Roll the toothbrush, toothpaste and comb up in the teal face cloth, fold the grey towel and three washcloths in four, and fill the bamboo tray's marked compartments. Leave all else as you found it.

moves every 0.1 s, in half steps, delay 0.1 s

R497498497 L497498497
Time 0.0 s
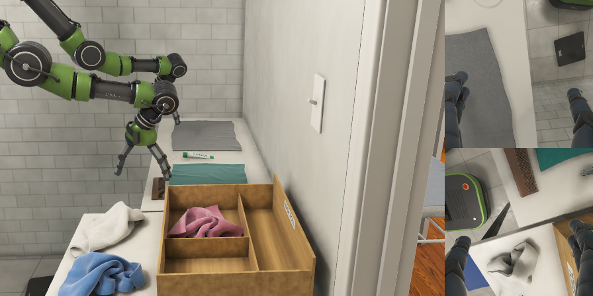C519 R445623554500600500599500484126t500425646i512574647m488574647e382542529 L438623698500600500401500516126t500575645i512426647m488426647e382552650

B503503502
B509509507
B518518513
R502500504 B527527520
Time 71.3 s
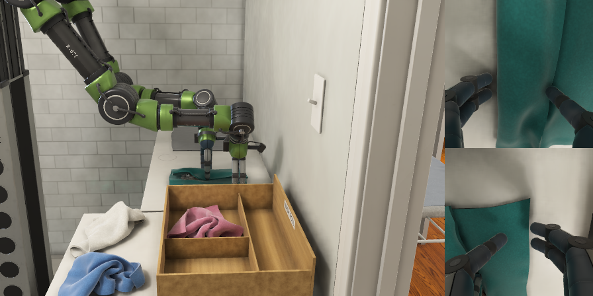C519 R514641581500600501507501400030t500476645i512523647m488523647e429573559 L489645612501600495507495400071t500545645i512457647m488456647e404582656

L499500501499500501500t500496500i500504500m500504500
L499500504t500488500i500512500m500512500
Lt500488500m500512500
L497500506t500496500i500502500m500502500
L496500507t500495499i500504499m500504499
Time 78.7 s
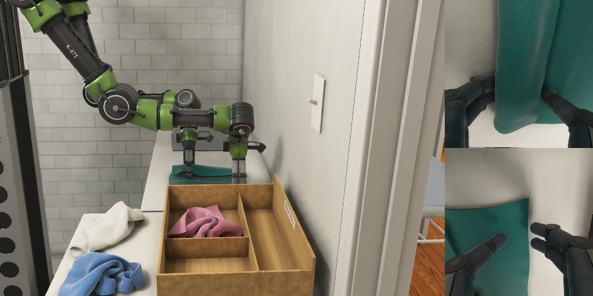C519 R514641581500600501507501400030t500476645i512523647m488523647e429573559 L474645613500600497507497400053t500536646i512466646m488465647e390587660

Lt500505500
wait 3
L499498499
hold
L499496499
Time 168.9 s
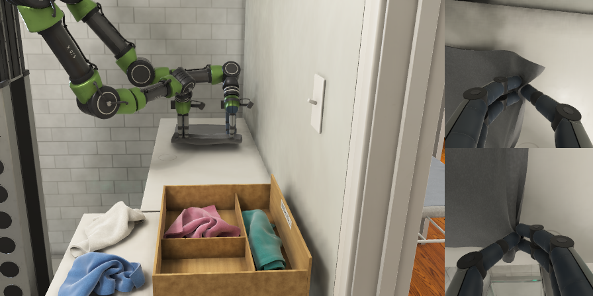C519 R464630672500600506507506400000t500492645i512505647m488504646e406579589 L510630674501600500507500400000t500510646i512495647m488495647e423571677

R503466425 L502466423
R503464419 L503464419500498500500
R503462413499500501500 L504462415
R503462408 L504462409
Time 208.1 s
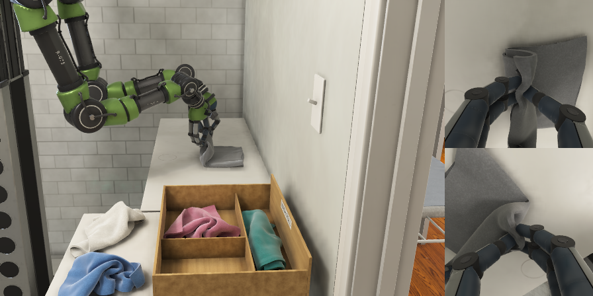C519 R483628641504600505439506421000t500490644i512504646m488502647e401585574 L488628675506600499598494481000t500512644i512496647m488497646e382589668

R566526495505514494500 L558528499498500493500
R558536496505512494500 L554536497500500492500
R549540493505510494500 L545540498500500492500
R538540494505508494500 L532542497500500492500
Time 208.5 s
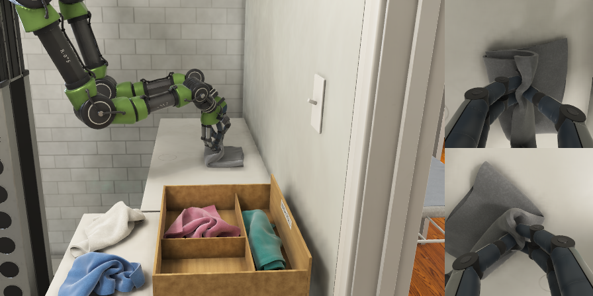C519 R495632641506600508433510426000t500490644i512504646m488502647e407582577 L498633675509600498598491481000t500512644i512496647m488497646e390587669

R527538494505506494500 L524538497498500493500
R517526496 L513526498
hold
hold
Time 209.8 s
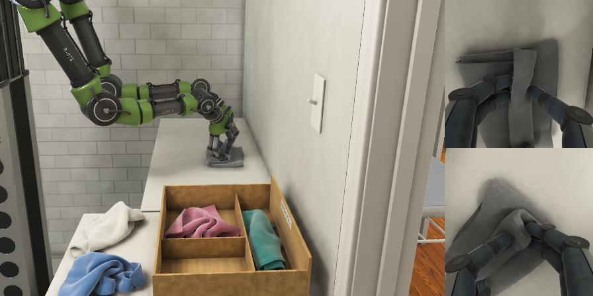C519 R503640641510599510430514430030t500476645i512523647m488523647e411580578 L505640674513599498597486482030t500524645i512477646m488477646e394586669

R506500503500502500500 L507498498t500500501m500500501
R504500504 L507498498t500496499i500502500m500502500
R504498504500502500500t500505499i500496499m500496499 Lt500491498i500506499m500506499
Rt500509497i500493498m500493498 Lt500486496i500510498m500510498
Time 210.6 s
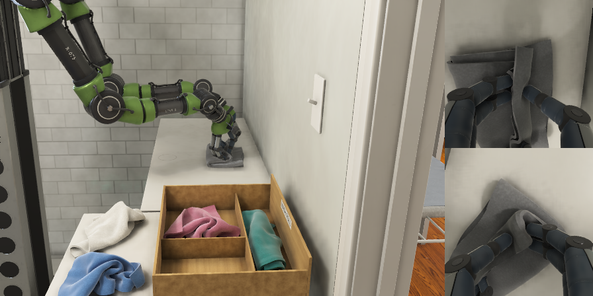C519 R504640642510599509429514431019t500482643i512518645m488518645e413579579 L507640674514599498597486482014t500515643i512484645m488484645e396586670

Lt500502501i500499501m500499501
hold
Rm500501501
Rt500499501
R499498499 L501498499500500497500t500501501
R504498498 L507498498
R513498498501500499500 L513498498
R520500496501502499500 L520496499499502499500
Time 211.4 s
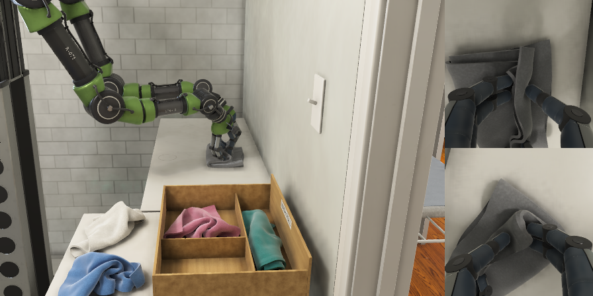C519 R505640642510599509429514431023t500479645i512519646m488520646e413579580 L508640674514599498597485482018t500518645i512483646m488483646e397585670

R525500496503502497500 L523496499500502497500
R528498496 L524498500
R527496494503502497500 L523496499498500496500
R524496495 L520496499
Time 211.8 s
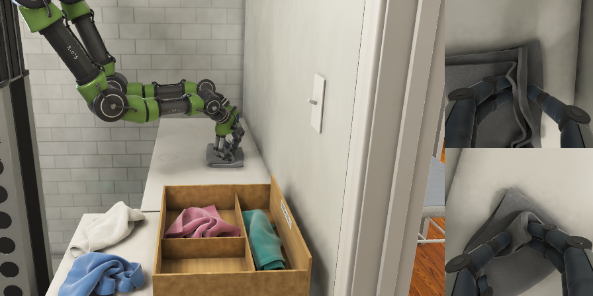C519 R509640642511599510428515432023t500479646i512519646m488520646e416577580 L512640674516599497597484481018t500518645i512483646m488483646e400584670

R524496495503502497500 L517496499
R522494496 L514496499500500497500
R517496494501504499500 L513496498
R510496495 L507496498
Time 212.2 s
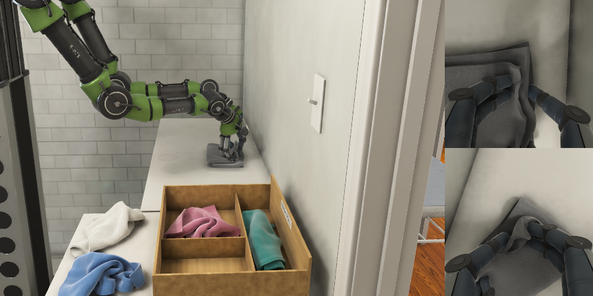C519 R513640641513599511428517433023t500479646i512519646m488520646e419576581 L515640674517599497597483482018t500518645i512483646m488483646e402583670

hold
hold
hold
R503500497 L501498499
R508500494 L507498498
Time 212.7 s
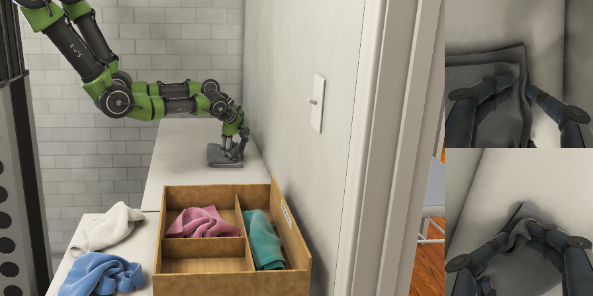C519 R515639641513599511427517434023t500479646i512519646m488520646e419576581 L516639674517598497597482482018t500518645i512483646m488483646e403583670

R515502489 L510498498
R518502486501502499500 L511498499
R518502484 L510496498
R518500484 L510494498
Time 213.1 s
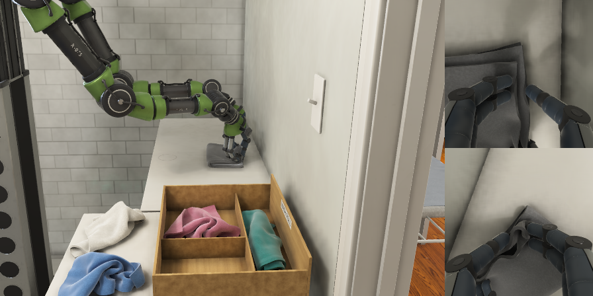C519 R517640640513598511427517434023t500479646i512519646m488520646e421575581 L518640674517598497597482482018t500518645i512483646m488483646e405582670

R518498484500502500500 L507492498t500507500i500493501m500493501
R518496484 L506490500
R516498485500502500500 L503488500t500506500
R512498487500502500500 L500488500
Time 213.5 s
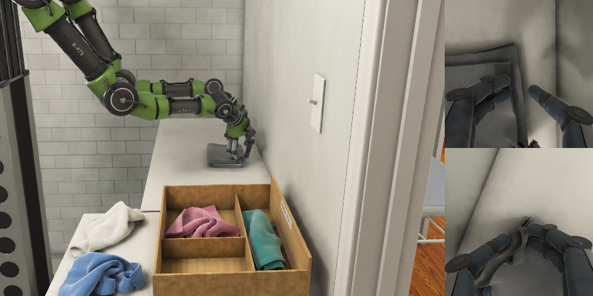C519 R520640637513598511426518435023t500479646i512519646m488520646e424573581 L519639674517598497597482482027t500523645i512479646m488479647e406582671

Lm500499500
R503498494500502500500t500495500i500505501m500504500
hold
L499498499
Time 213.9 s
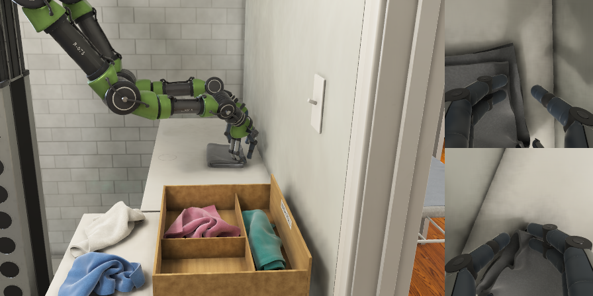C519 R522640636513598511425517436025t500478646i512520646m488520646e425573581 L520637674517598497597482482032t500525645i512476647m488476647e407582671

Rt500499500
hold
hold
R490476496499500501500t500496500i500504500m500505500 L496492499t500504500i500496500m500496500
R484454491497502503500t500493500i500507500m500508500 L494486500501502501500
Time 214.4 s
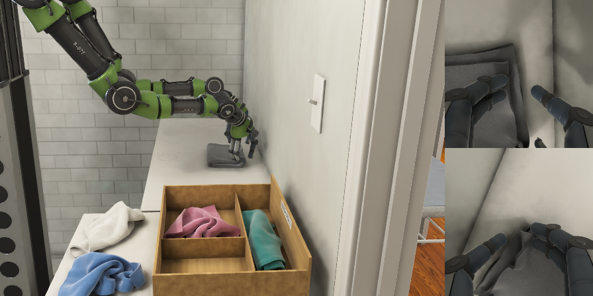C519 R522640636513598511425517436032t500475646i512524647m488523646e425572581 L520637674517598497597482482032t500525645i512476647m488476647e407582671

R477438484496504504500 L492480500i500496500
R471436476496506504500m500504500 L492478500501502501500
R468438463495508506500 L490478499500502503500
R465440449496508507500 L489476501500504503500
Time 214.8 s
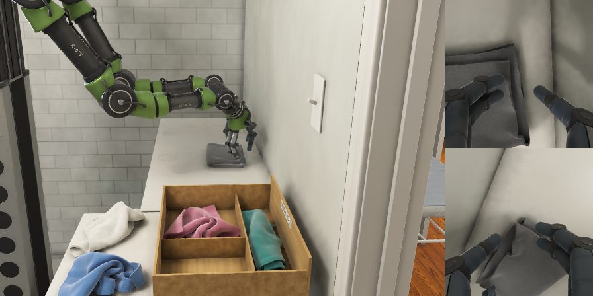C519 R519632634512599509424515437045t500468646i512530647m488531647e422575579 L519635675517599497597483481039t500529645i512472647m488473647e406582671

R464440432496510507500 L487474502500504503500
R461442416496512507500 L487474502500504503500
R461444400495514506500 L485474502500504503500
R461448386495516506500 L483474501500506503500
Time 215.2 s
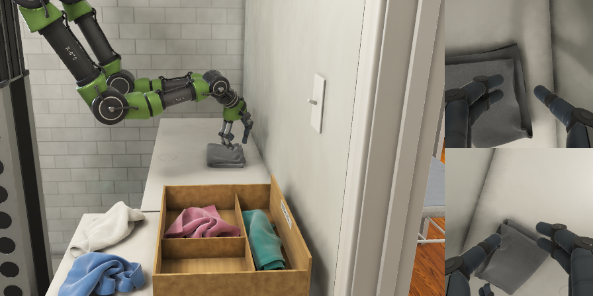C519 R514622623509599507420511441046t500468646i512531647m488531647e416579574 L517631675515599497596485479040t500529645i512472647m488472647e406582671

R462458379496516507500 L482476502501506501500
R463468374496516507500 L480478504502506504500
R466478374496516507500 L480478507502506504500
R468484374496516504500 L478478507502506504500
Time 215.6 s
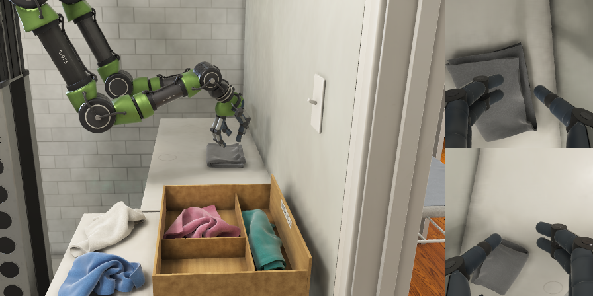C519 R507614603506600504414507449046t500468646i512531647m488531647e409583567 L514627676513599497596486475040t500529645i512472647m488472647e404583671

R473488372496516504500 L476478508500506503500
R475492370497516506500 L475478507500508503500
R477492368497514506500 L474480508500508503500
R478494367497514506500 L472480507500508503500
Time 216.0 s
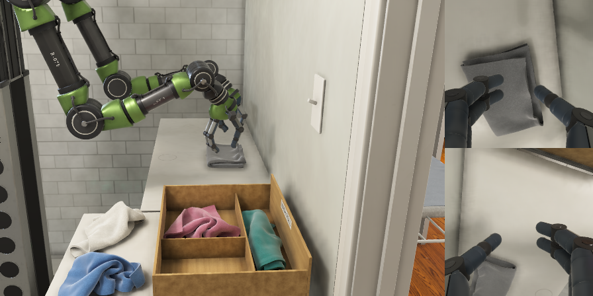C519 R503612581503600502410504457046t500468646i512531647m488531647e404585561 L511624677511599497595488472040t500529645i512472647m488472647e403583672

R481494366497514503500 L474482508501508501500
R482494368497514503500 L472482510501508501500
R483496373497514503500 L472484510502508504500
R484496378499514501500 L469486510502508504500
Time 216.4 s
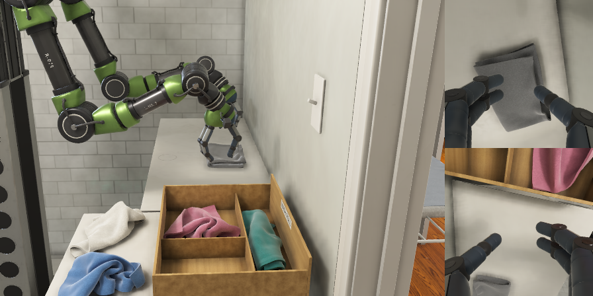C519 R500611559501600501406501465046t500468646i512531647m488531647e402586555 L506621678510599497594489467040t500529645i512472647m488472647e400584672

R487500383499514501500 L472486510500508503500
R489504387500514500500 L471488511500508503500
R489514396500514500500 L472488510501508501500
R491522403497512500500 L472492510501506501500
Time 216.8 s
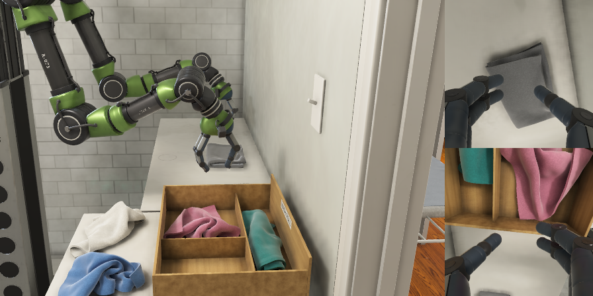C519 R498611538500600501404500473046t500468646i512531647m488531647e402586551 L502618680508600497592491462040t500529645i512472647m488472647e398585672

R494528411497512500500 L474492508501506501500
R496530418497510500500 L475494510500506503500
R495530428500510500500 L478494510500506503500
R497526438499508499500 L479496508499506501500
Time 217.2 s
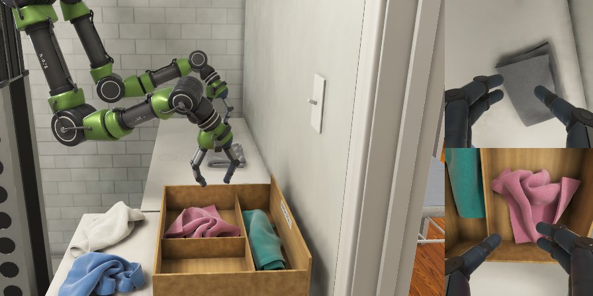C519 R497615522500600500402500480046t500468646i512531647m488531647e402586547 L497617682507600497591492459040t500529645i512472647m488472647e396586673

R497518459499506499500 L486496506500504500500
hold
hold
L497500500
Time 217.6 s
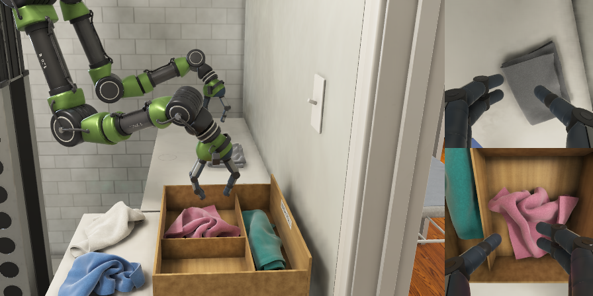C519 R497619514500600500401500484046t500468646i512531647m488531647e403585545 L495617683507600497590493457040t500529645i512472647m488472647e394586673

R497498500
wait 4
R497498503
hold
hold
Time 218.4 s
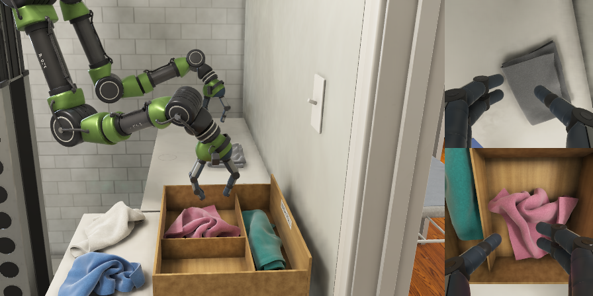C519 R497619514500600500401500484046t500468646i512531647m488531647e402585545 L495617683507600497590493456040t500529645i512472647m488472647e394586673

hold
R495518509500486500500
R490540517501474501500
R487564523501464501500
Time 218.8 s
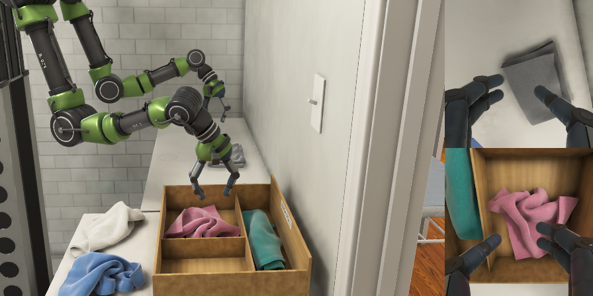C519 R497620514500600500402500482046t500468646i512531647m488531647e402585545 L495617683507600497590493456040t500529645i512472647m488472647e394586673

R485574522500462500500
R487576518500466500500
R489570512500474500500
R495548506
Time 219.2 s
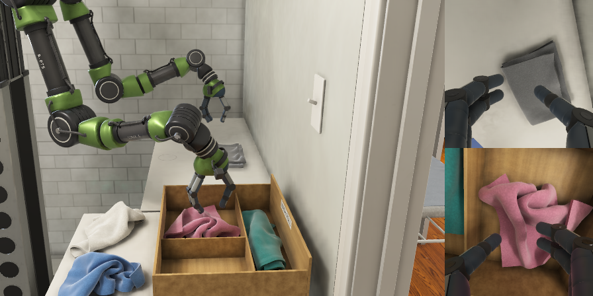C519 R495632518499600500408499462046t500468646i512531647m488531647e400586546 L495617683507600497590493456040t500529645i512472647m488472647e394586673

hold
R499506501
hold
hold
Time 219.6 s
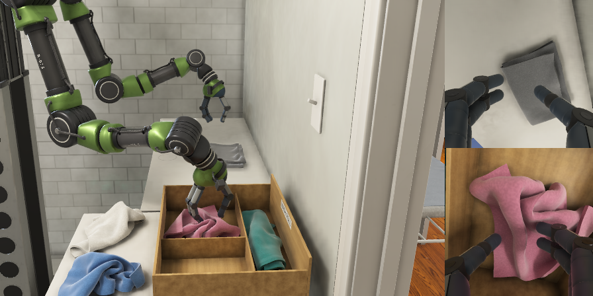C519 R494638518499600500410499456046t500468646i512531647m488531647e400586546 L495617683507600497590493456040t500529645i512472647m488472647e394586673

hold
R497500500
R497504500
R497506500
R499508501
R499510501
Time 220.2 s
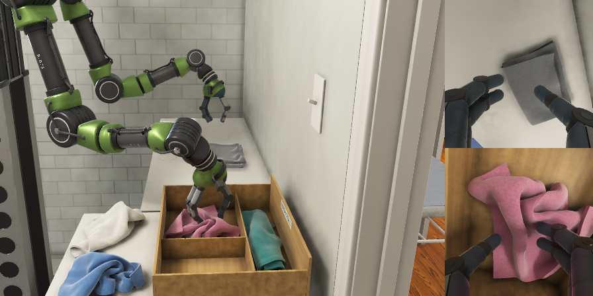C519 R494639518499600500410499456046t500468646i512531647m488531647e399586546 L495617683507600497590493456040t500529645i512472647m488472647e394586673

R499510501
R499510499
R499510499
R499510499
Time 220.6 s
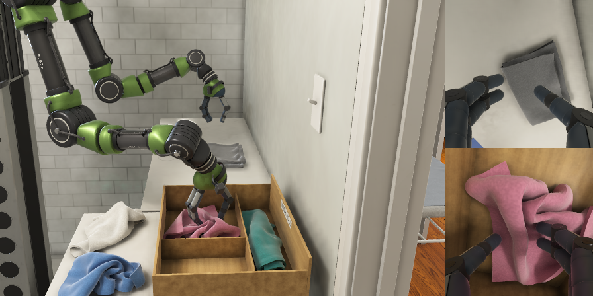C519 R494641519499600500410499456046t500468646i512531647m488531647e399586546 L495617683507600497590493456040t500529645i512472647m488472647e394586673

R499510501
R499508501
hold
R497498500
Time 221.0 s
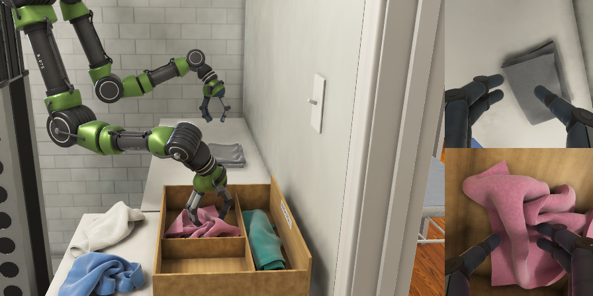C519 R494642518499600500410499456046t500468646i512531646m488531647e400586546 L495617683507600497590493456040t500529645i512472647m488472647e394586673

hold
hold
hold
hold
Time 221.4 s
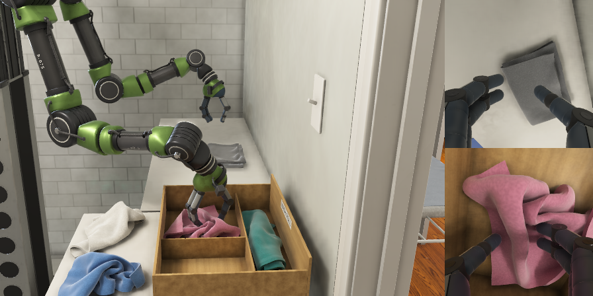C519 R494642518499600500410499456046t500468646i512531646m488531647e400586546 L495617683507600497590493456040t500529645i512472647m488472647e394586673

hold
Rt500505500i500495500m500495500
hold
Rt500505500m500495500
R499500501t500505500i500495500m500495500
Rt500505500m500495500
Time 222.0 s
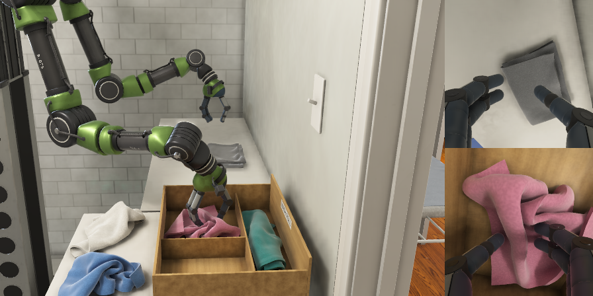C519 R494642518499600500410499456038t500472646i512528646m488527647e400586546 L495617683507600497590493456040t500529645i512472647m488472647e394586673

Rt500505500i500496500m500495500
Rt500505500i500496500m500495500
Rt500505500i500496500m500495500
Rt500505500i500496500m500495500
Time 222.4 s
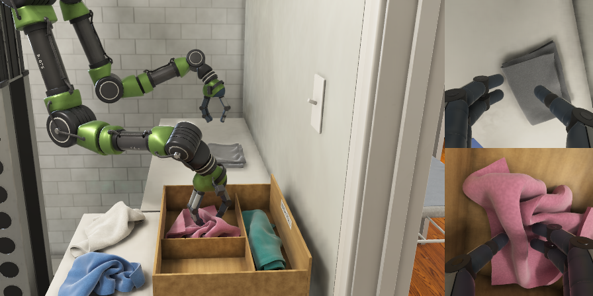C519 R494642519499600500410499456026t500479646i512524646m488521647e400586546 L495617683507600497590493456040t500529645i512472647m488472647e394586673

Rt500505500i500496500m500495500
Rt500505500i500496500m500495500
Rt500505500i500496500m500495500
Rt500505500i500496500m500495500
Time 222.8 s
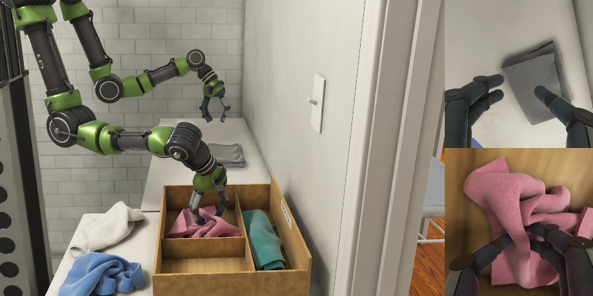C519 R494642519499600500410499456017t500484646i512521646m488516647e399586546 L495617683507600497590493456040t500529645i512472647m488472647e394586673

Rt500505500i500496500m500495500
Rt500506500i500496500m500495500
Rt500506500i500495500m500495500
Rt500506499m500494499
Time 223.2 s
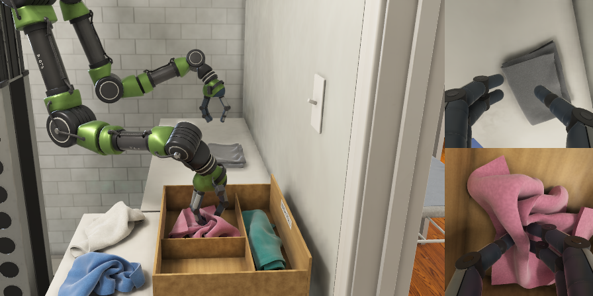C519 R494642519499600500410499456007t500490646i512518646m488511647e399586546 L495617683507600497590493456040t500529645i512472647m488472647e394586673

Rt500507499i500495500m500493499
Rt500503499i500495500m500493499
Ri500494500m500497499
Ri500493499
Ri500493499
Ri500496499
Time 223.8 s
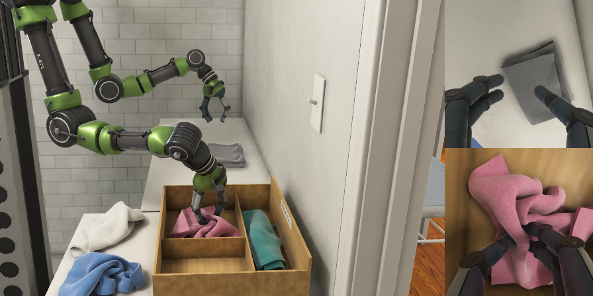C519 R494641519499600500410499456004t500491647i512514647m488510648e399586546 L495617683507600497590493456040t500529645i512472647m488472647e394586673

Rt500515493i500490496m500487495
Rt500526485i500481491m500478489
Rt500533477i500474486m500472484
Rt500532478
Ri500477488
Ri500478489
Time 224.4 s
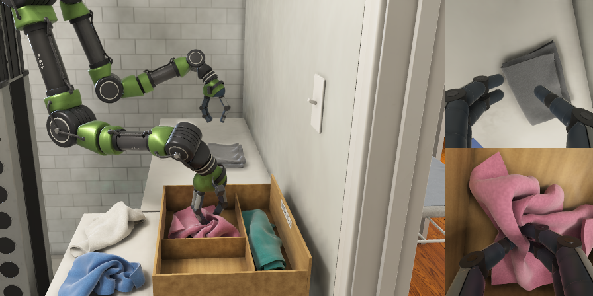C519 R494642519499600500410499456000t500494645i512510645m488509647e399586546 L495617683507600497590493456040t500529645i512472647m488472647e394586673

hold
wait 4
R499480499
R497462500
R497442500
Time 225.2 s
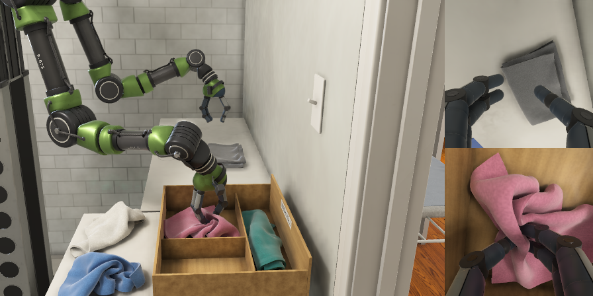C519 R494640519499600500410499456000t500494645i512510645m488509647e399586546 L495617683507600497590493456040t500529645i512472647m488472647e394586673

R494434500
R496424499501498499500
R494418500
R494412500
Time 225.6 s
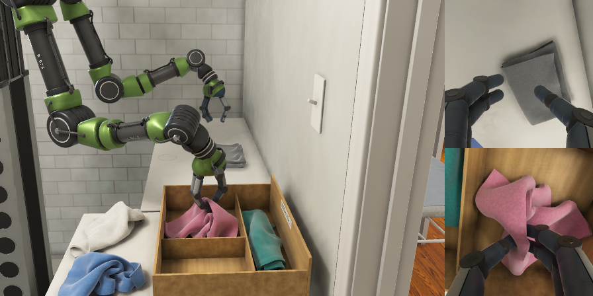C519 R494629518500600500410500456000t500494645i512510645m488509647e400586546 L495617683507600497590493456040t500529645i512472647m488472647e394586673

R493408502501500499500
R490404502
R487398505501500496500
R486394506501500496500
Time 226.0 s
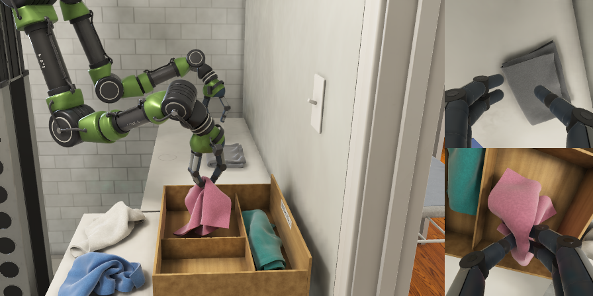C519 R493613519501600501411501455000t500494645i512510645m488509647e401586545 L495617683507600497590493456040t500529645i512472647m488472647e394586673

R483390509503500494500
R482390511
R479388514504500496500
R480382522504498496500
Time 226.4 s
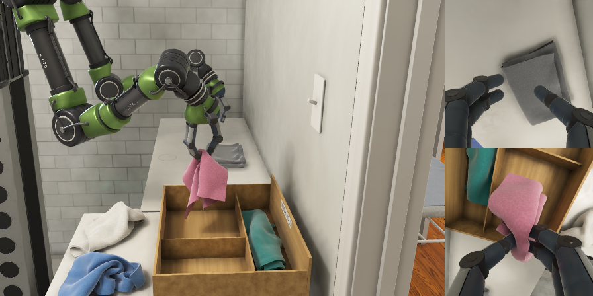C519 R490595520504600502411505455000t500494645i512510645m488509647e404585543 L495617683507600497590493456040t500529645i512472647m488472647e394586673

R479376532504496493500
R477380544504494493500m500473485
R476394556504492496500
R474424568503492497500
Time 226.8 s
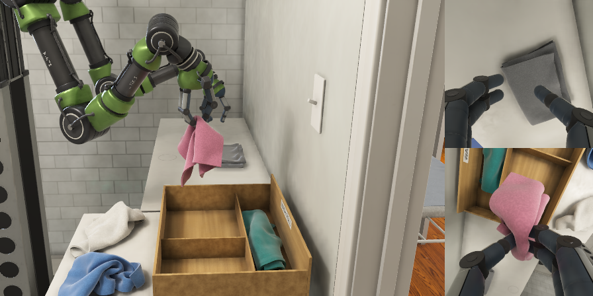C519 R487574526509600504412510453000t500494645i512509645m488508647e410582541 L495617682507600497590493456040t500529645i512472647m488472647e394586673

R474454579501490499500
R472478593501490499500
R474488606501490501500
R472492615501490501500
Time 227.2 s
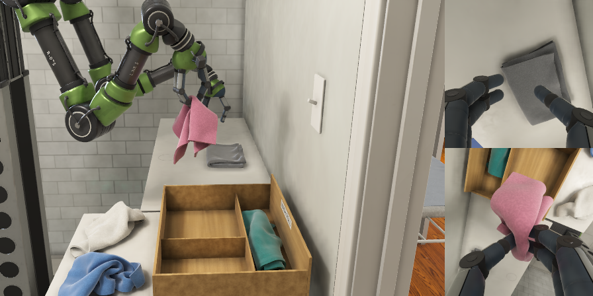C519 R483566540510599505415511449000t500494645i512509645m488508647e413581543 L495617683507600497590493456040t500529645i512472647m488472647e394586673

R472494617501490501500
R470500610500492500500
R470502602501494499500
R469512594500494500500
